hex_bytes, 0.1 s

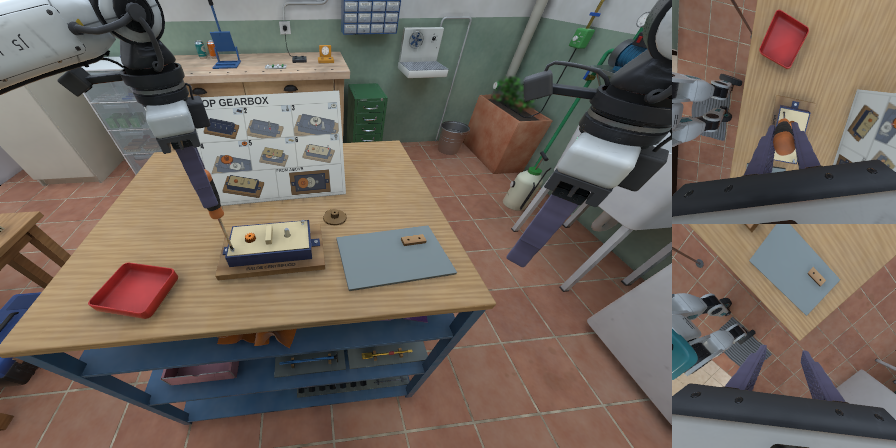R 282 281 249, 0 100 0, 72 0 69, 64. L -234 288 371, 0 100 0, -46 0 89, 29. Camera 1370, 0 70 71, 100 0 0

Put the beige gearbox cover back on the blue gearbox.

8008008008008008007F88038048017FE808AD4FF9
